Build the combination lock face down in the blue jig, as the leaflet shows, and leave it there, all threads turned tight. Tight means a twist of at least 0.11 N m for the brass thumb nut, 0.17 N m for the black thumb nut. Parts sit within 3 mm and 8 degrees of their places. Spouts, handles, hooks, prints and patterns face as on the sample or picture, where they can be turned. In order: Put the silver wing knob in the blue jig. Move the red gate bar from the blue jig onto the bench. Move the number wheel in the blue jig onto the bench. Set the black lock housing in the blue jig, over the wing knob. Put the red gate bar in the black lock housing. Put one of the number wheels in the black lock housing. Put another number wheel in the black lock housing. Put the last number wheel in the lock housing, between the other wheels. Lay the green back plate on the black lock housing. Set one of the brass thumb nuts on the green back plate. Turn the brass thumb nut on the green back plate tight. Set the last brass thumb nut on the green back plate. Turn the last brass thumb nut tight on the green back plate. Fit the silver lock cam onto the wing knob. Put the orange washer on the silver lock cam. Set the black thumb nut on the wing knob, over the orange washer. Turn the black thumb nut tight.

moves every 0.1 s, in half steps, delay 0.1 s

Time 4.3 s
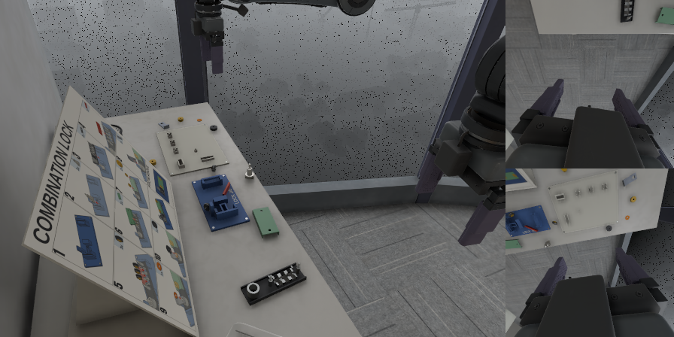C537 R474585483500600500463500593094e564538486 L574587339499600502481498598094e650539387

L507500495
hold
L500500500
hold
R502500500
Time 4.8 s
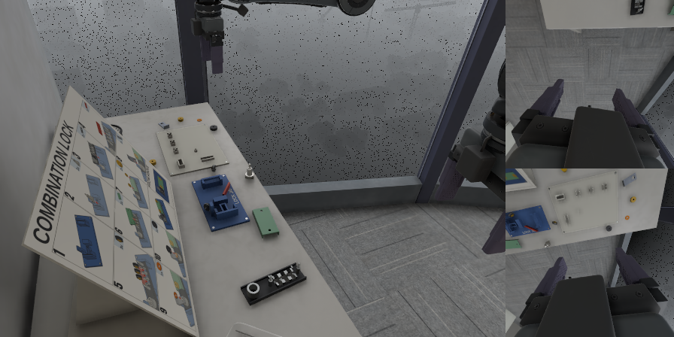C537 R474585483500600500463500593094e564538487 L578587337500600500482500598094e653538388

R509502495502498500500
R525506486506496501500
R545510473508496501500
R566512459508492503500
R587514444508490503500
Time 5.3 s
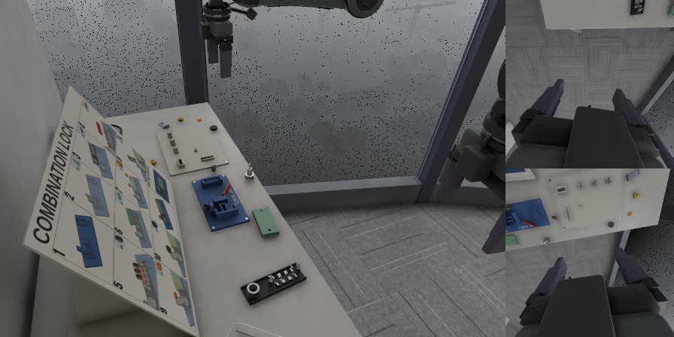C537 R481586479499600505460495592094e569539488 L578587337500600500482500598094e653538388

R607514433506488503500
R623510424502486500500
R634506420496488497500
R633500424492490497500
R623494432490490496500
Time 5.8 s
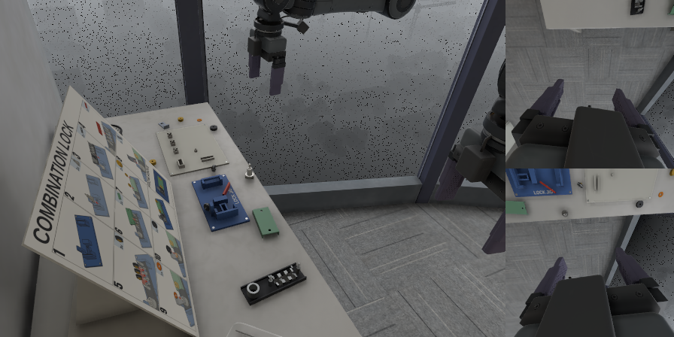C537 R513589459497600506450493586094e592541496 L578587337500600500482500598094e653538387

R603490447491492494500
R574490462493494495500
R540492481
R513498494
hold
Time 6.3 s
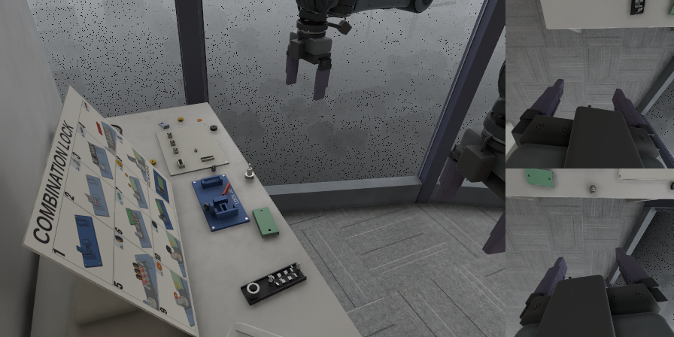C537 R534587448500600501445499584094e607539501 L578587337500600500482500598094e653538388

hold
hold
B501499500
B506495500
B514488500
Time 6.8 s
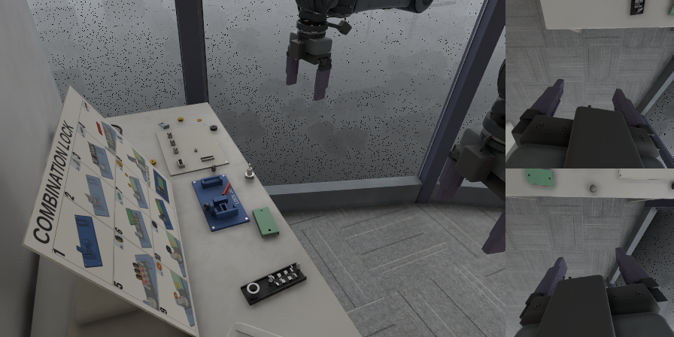C537 R533587448500600500445500584094e607539501 L578587337500600500482500598094e653538388

B524480500
B532473500
B539468500
B544464500
R498498500 B547461500
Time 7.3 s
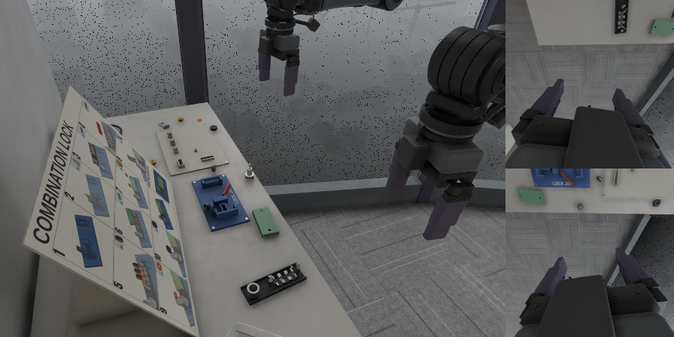C537 R513587455500600501445499584094e589539507 L558587343500600500482500598094e635538393

B549459500
B549459500
B548460500
B544463500
B539468500
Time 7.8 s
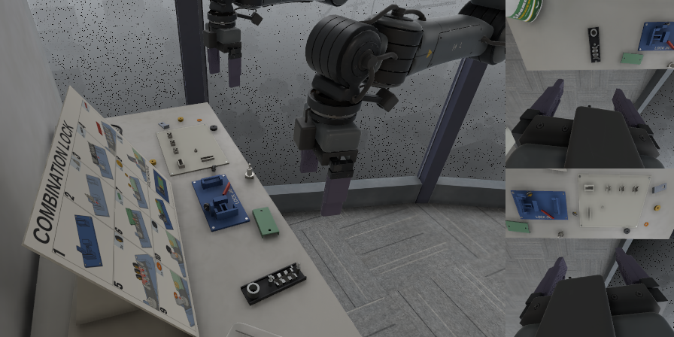C537 R480587466500600501445499584094e556539517 L524587354500600500482500598094e602538404

B532473500
B525479500
B516487500
B507495500
R505502497498500500500
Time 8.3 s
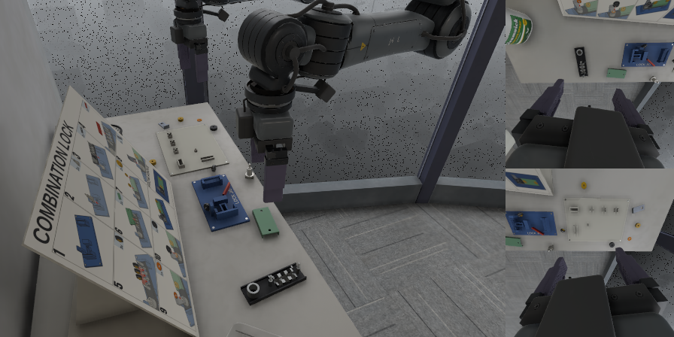C537 R462587472500600501445499584094e536539524 L506587360500600500482500598094e582538411

hold
hold
hold
hold
hold
R500506500 L500506500
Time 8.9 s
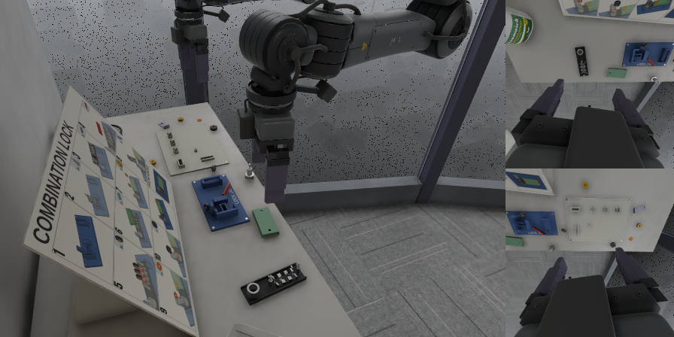C537 R463587471500600500445500584094e537539523 L507587360500600500482500598094e582538411

R500516500e500516500 L500516500e500516500
R500528500e500532500 L500528500e500532500
R500538500e500540500 L500538500e500540500
R500548500e500540500 L500546500e500540500
R500552500e502540500 L500552500e502540500
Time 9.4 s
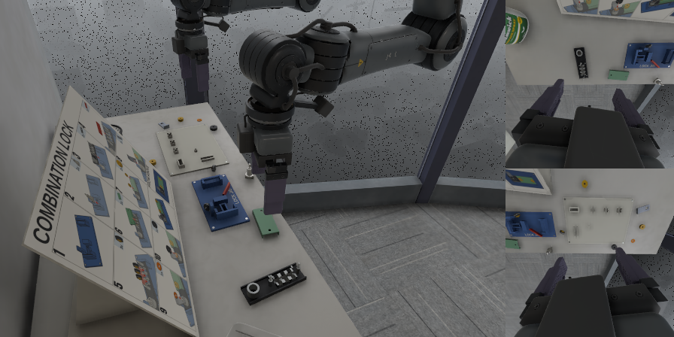C537 R462594471500600500445500584094e537544523 L507594360500600500482500598094e582544411

R500544500e500540500 L500546500e500540500
R500540500e500540500 L500540500e500540500
R500536500e500540500 L500536500e500540500
R500538500e500540500 L500538500e500540500
R500540500e500540500 L500538500e500540500
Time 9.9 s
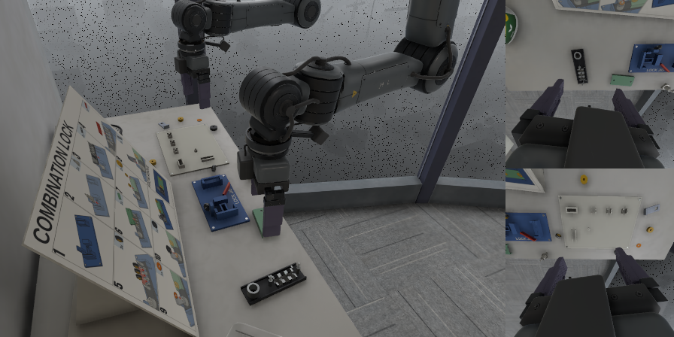C537 R463606471500600500445500584094e537555523 L507606360500600500482500598094e582555411

R500540500e500540500 L500540500e500540500
R500538500e500540500 L500540500e500540500
R500540500e500540500 L500540500e500540500
R500540500e500540500 L500538500e500540500
R500540500e500540500 L500538500e500540500
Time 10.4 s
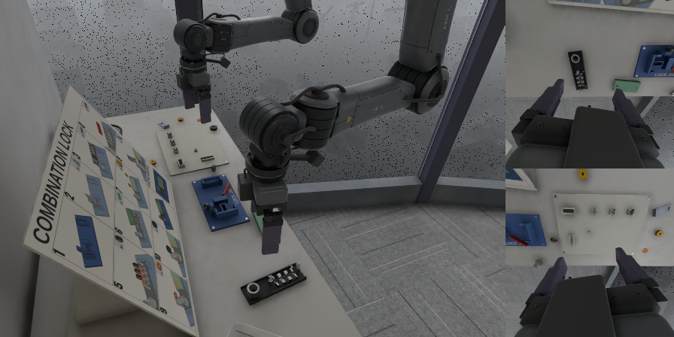C537 R463618471500600500445500584094e537566523 L507618360500600500482500598094e582566411

R500538500e500540500 L500540500e500540500
R500532500e500540500 L500534500e500540500
R500522500e500536500 L500522500e500536500
R500510500e500520500 L500510500e500520500
hold
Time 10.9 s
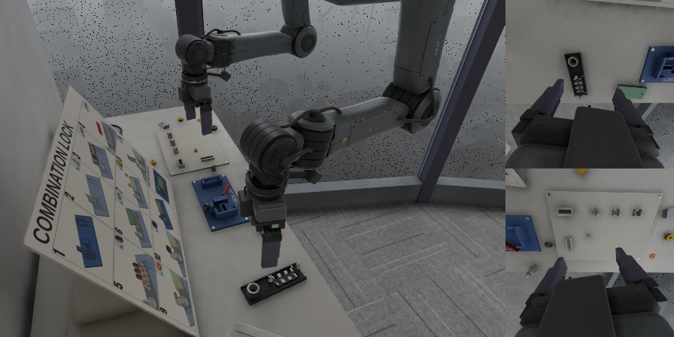C537 R463626471500600500445500584094e537577523 L507626360500600500482500598094e582577411

hold
hold
hold
R486504510500504500500 L499502518500502500460
R470506521500510500500 L497502538500502500460
R449510538500520500500 L495504566500504500460
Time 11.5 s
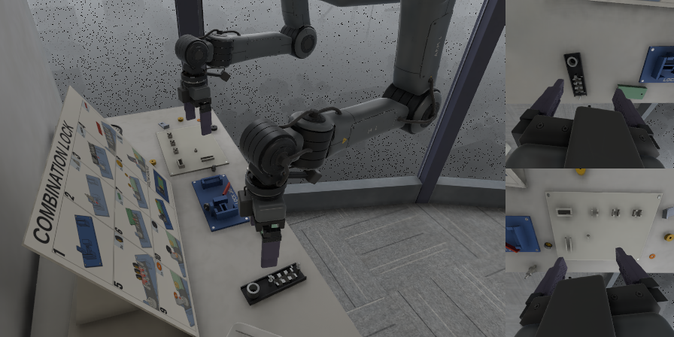C537 R461626472500600500446500584094e536578523 L507626361500600500483500599094e583577411

R435512550500524500500 L492506590500508500500
R442510543500520500500 L490508606500508500500
R463506528502514500500 L489508610502508500460
R483504513502508500500 L489506608502510500460
L489506610502508500473
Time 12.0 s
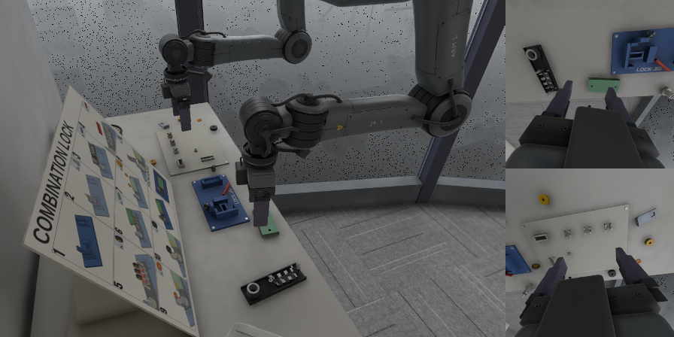C537 R448629482500600500462500592094e531579517 L505628385500600499489501599057e594575403

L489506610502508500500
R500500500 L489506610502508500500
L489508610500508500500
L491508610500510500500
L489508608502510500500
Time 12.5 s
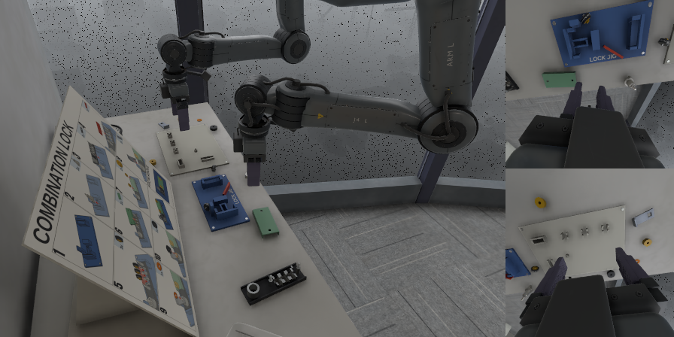C537 R447629483500600500463500593094e531579517 L502629416500600499497501600030e589576390

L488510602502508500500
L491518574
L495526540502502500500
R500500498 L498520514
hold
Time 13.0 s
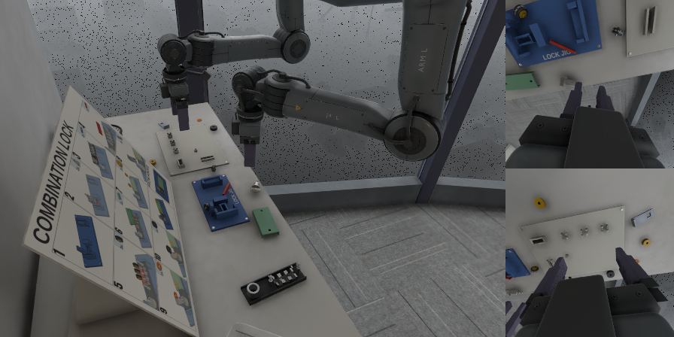C537 R447629483500600500463500593094e531579517 L501634438500600500503500600030e577579389

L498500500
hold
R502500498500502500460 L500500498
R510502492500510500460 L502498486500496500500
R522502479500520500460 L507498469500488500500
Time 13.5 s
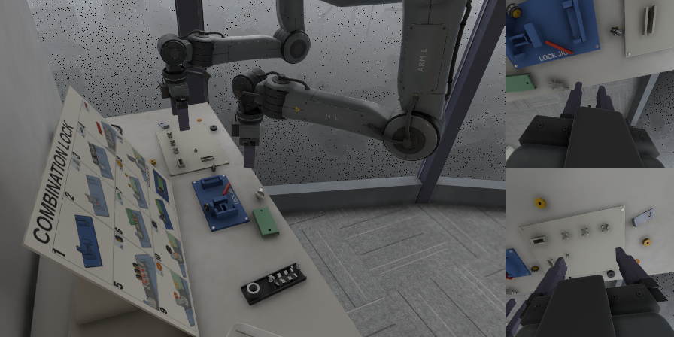C537 R447629482500600500463500593094e531579517 L500635438500600500503500600030e577579389

R541504461500540500500 L514496442500478500500
R559506443500558500460 L520496418500470500500
R571508433498568500460 L523494404500466500500
R574506428498574500460 L523494401500464500500
R576506426500576500470 L522494398498462500500
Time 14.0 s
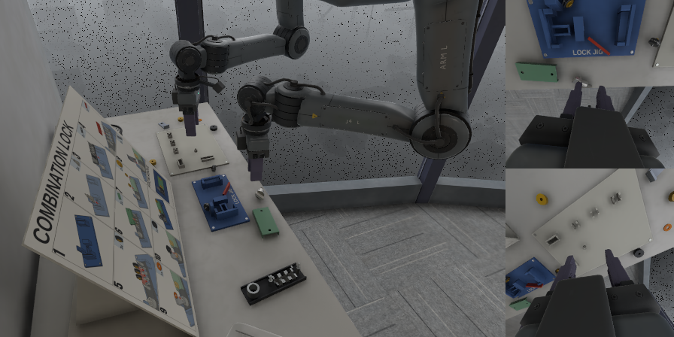C537 R460630470500600500505500600050e531578525 L504633421500600501481499598030e589576388

R575506428500576500500 L519492400498462500500
R575508428498576498500 L519492400500464500500
R576508426498578498500 L521492400500464500500
R576506426498578500500 L524494399498462500500
R574504426498576500500 L520492398498462500500
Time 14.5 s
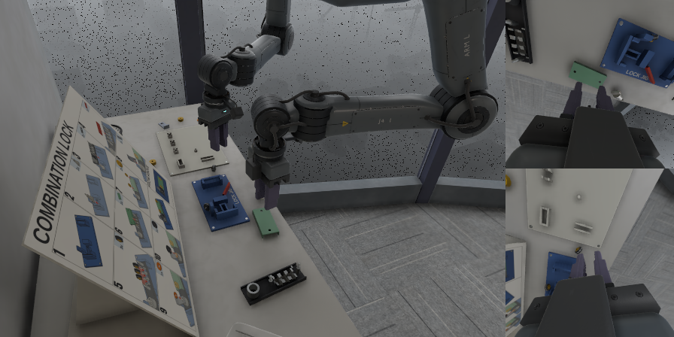C537 R481632450500600500570500571020e519579530 L511632393500600501448499585030e601572400

R576506426500576498500 L520492398498462500500
R578506426500576498500 L522492398498464500500
R574506428498574500500 L522494398500464500500
R568508435492568499500 L521494400500462500500
R549508454478548500500 L519492402498462500500
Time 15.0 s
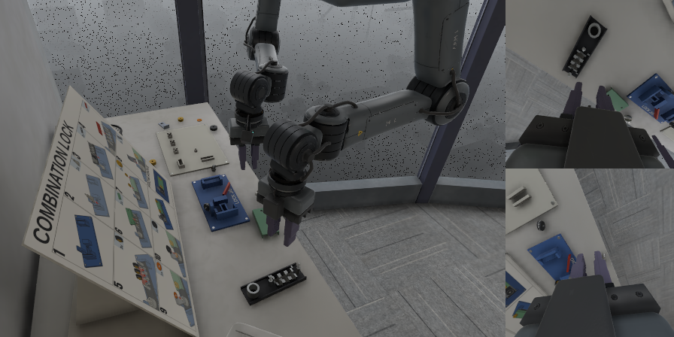C537 R501634430500600500600500507020e509580515 L517629364500600500421500562030e593574413

R529508473465526504500 L519492402498464500500
R510506490459510505500e654486557 L517496414500468500500
R501504496456502507500e680464562 L515496423500472500500
R496506501454500510500 L511494437500476500500
R493506503451500512500 L506496452498482500500
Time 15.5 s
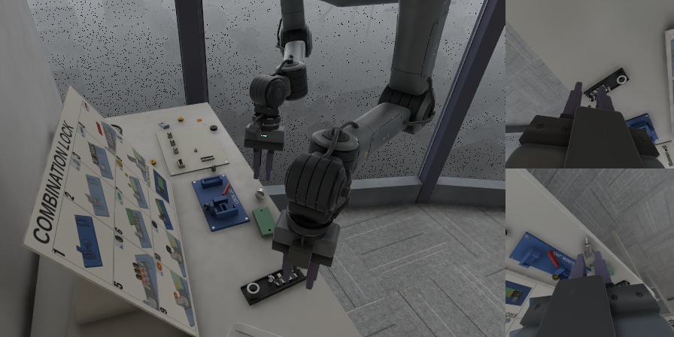C537 R509636422496595470598499482020e540577521 L523628340500600501406500533030e579578410

R497506508449500511500 L505498470498490500500
R499504508447500513500 L500500488500496500500
R501502506445498511500 L498500500
R501500504445498511500
R501500504450498510500
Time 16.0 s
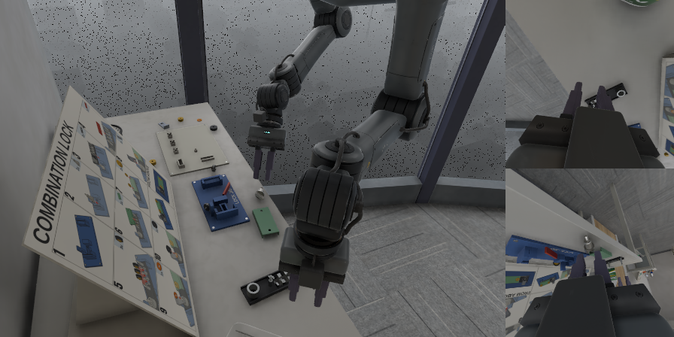C537 R508637423487570430598500482020e563565530 L524627332500600500403500525030e576579406

R501498506464500506500
R499498504477500504500
hold
hold
hold
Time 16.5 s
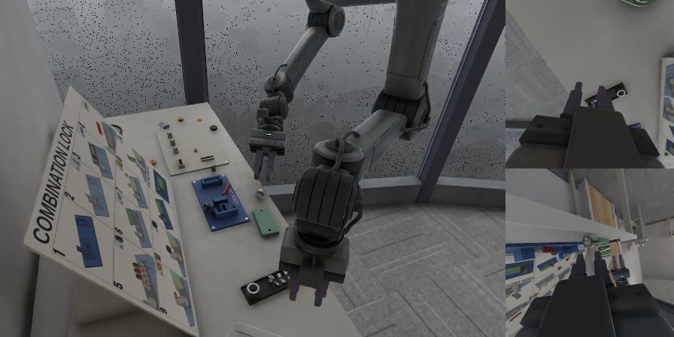C537 R508637424484546413598500482020e559566535 L524627332500600500403500525030e576579406

R498510500
R498520500498500500500
R500526500
R500528502498500502500
R500522502
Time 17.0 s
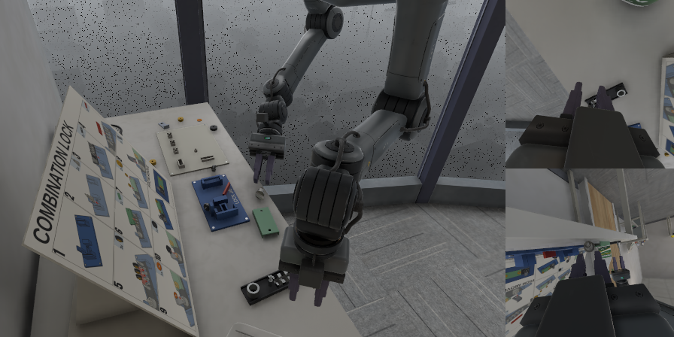C537 R508641424484545412598500482020e558567534 L524627332500600500403500525030e576579406

R500516500
R500508500
hold
R500500502500500498480
hold
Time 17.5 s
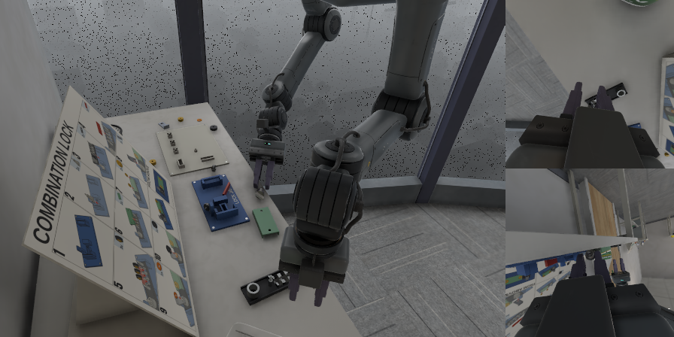C537 R508644424484544412598500482020e556568533 L524627332500600500403500525030e576579406

R500500500
hold
hold
hold
hold
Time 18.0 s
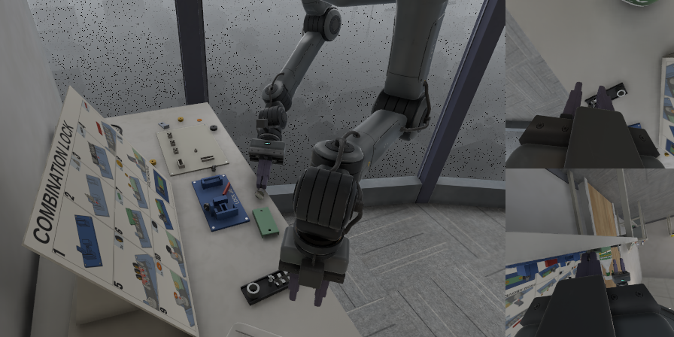C537 R508644424484545412598499482004e556568533 L524627332500600500403500525030e576579406

hold
R500484500
R500468500504500501500
R500468498521500498500 L500500500
R500472498538500494500
R498474498548500492500e528490478
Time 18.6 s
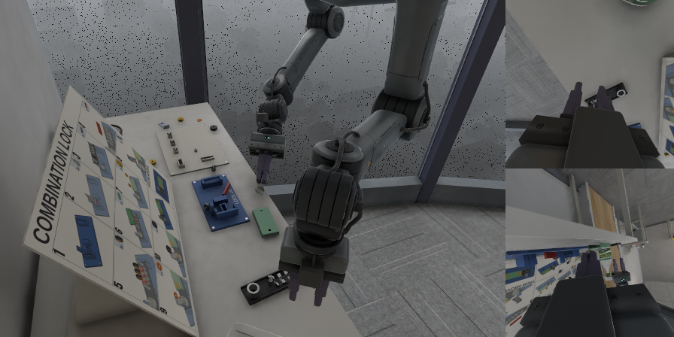C537 R508639424485551415598500482004e560566534 L524627333500600500403500525030e576579406

R498476498550500490500e522496467
R498470500546500492500e515500462
R500460500540500493500e499508469
R498450498529496499500
R495444493519488507500
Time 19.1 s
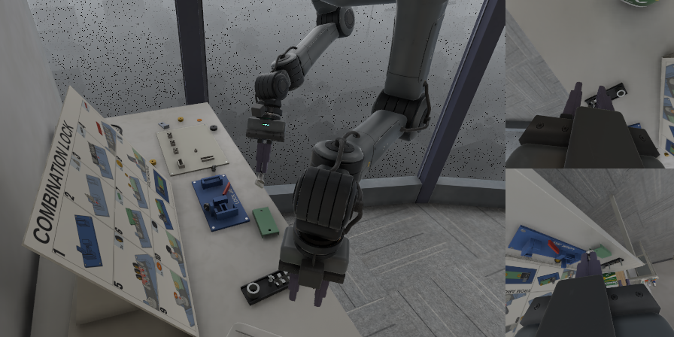C537 R508631424490582444598500482004e564565527 L524627332500600500403500525030e576579406

R486462485519474520500
R477486478523462528500
R472498473527456531500
R474502475529456529500
R476504475530456528500
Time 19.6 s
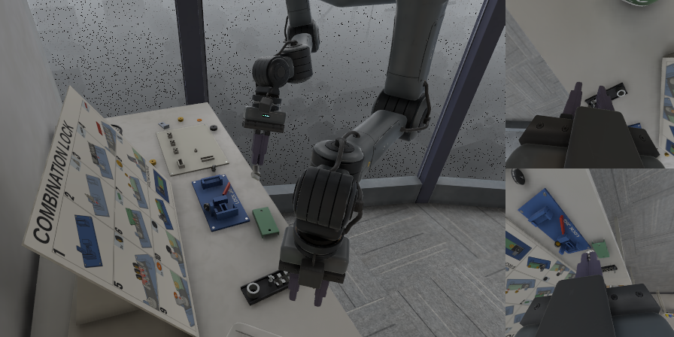C537 R504622419486590459597520511004e536578523 L524627332500600500403500525030e576579406

R474504477530454524500
R472502475533452522500
R470502472537450523500
R467500468541444521500
R467498466544440518500
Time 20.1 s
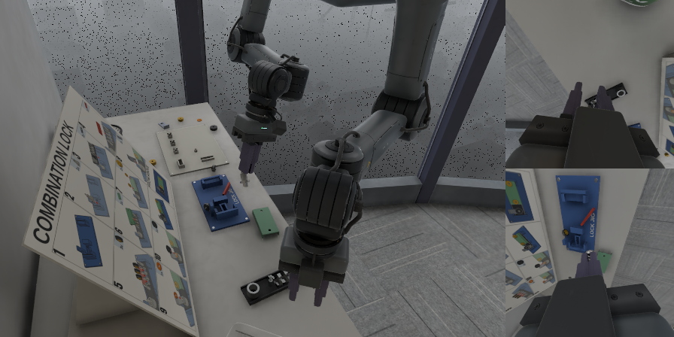C537 R497623412477595479574531559004e494577502 L524627332500600500403500525030e576579406

R469498466544438516500
R471504471541444511500
R476514475535454506500
R485528483527468509500
R493536491516484513500
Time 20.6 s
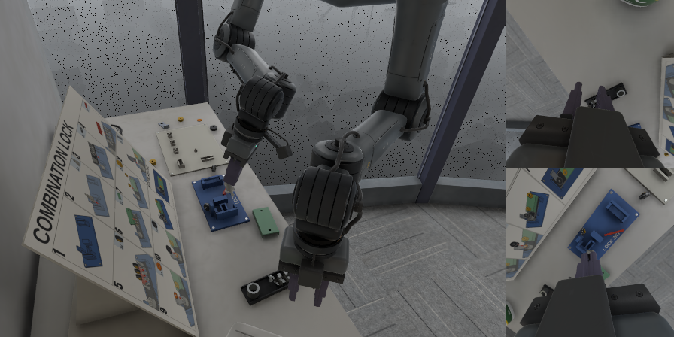C537 R488625404470595504529506596004e489572486 L524627332500600500403500525030e576579406

R499536496508494522500
R500528498508498536500
R498518500508500538500
R498508498505500529500
R500504500503500517500
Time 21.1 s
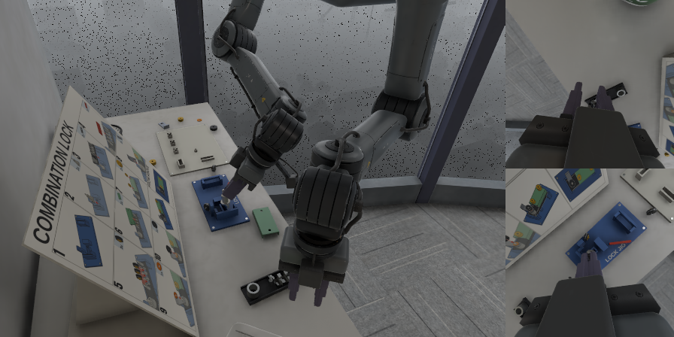C537 R487633403446584512521500598004e489567475 L524627332500600500403500525030e576579406

hold
hold
R500500500500500500500
hold
hold
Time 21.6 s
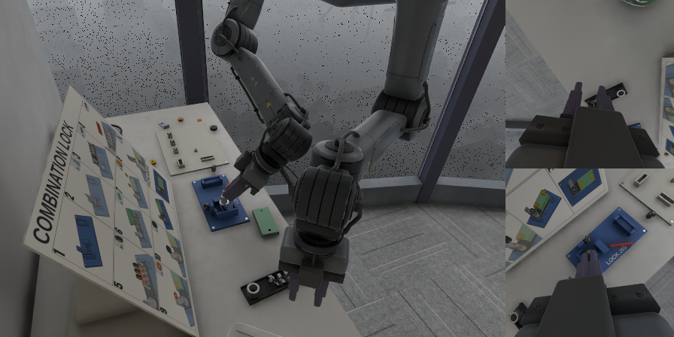C537 R487633403440579513521500598004e490566472 L524627332500600500403500525030e576579406

Re494502509
Re491504517
hold
Re496504513
hold
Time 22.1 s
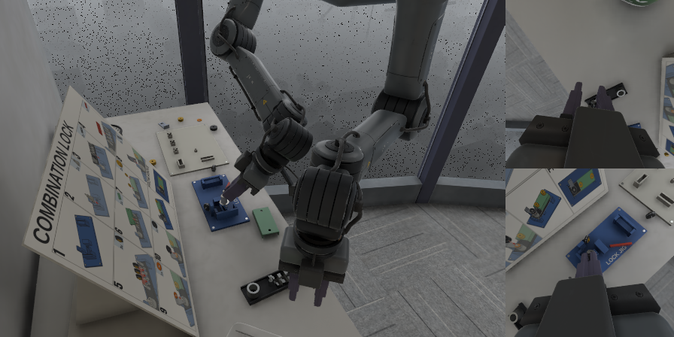C537 R487633403440579513521500598004e489566474 L524627332500600500403500525030e576579406

Re498506512
R500502500500504500500
R500504500500512500500
R500506498500514500500
R500508500500510500500
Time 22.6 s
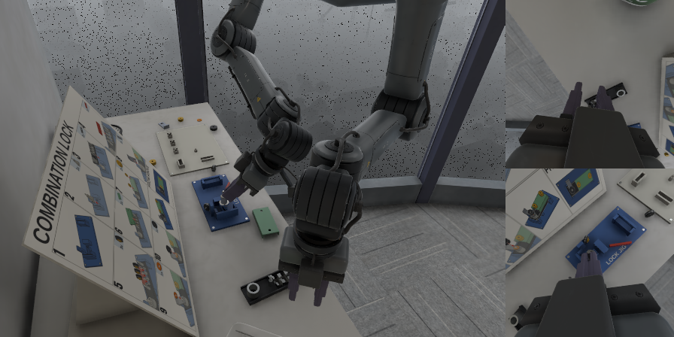C537 R487634403440579515525500597004e489567476 L524627333500600500403500525030e576579406

R500508502500506502500
hold
hold
hold
R500500500
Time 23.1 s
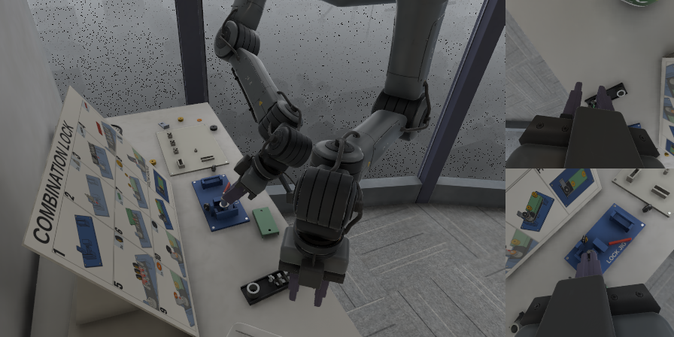C537 R487635403441578518530501595004e491567474 L524627332500600500403500525030e576579406

R500506500e502508502 L500506500e498506502
R500514500e502516502 L500514500e498514502
R500514500e500516502 L500514500e500514500
L500506500e500506500
hold
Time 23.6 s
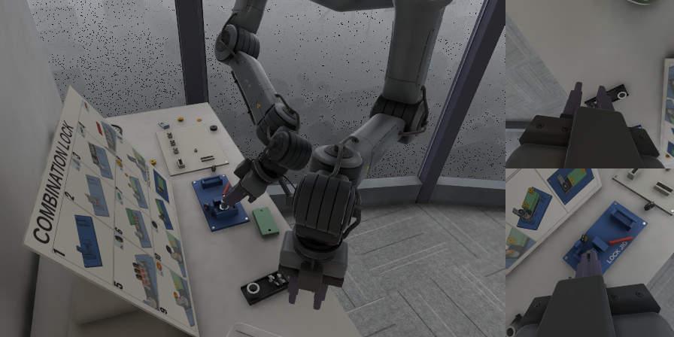C537 R487637403440578518530500595004e491570474 L524629332500600500403500525030e576581406

R500500500500500498500
hold
hold
R500502500500500500510
R500502500500500500507
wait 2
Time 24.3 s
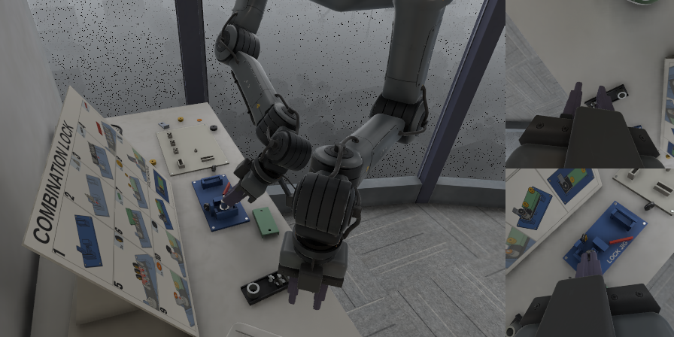C537 R487637403441578519530500595004e491570475 L524629332500600500403500525030e575581406

hold
hold
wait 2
R500480500
R499462504
R491454519499502496500
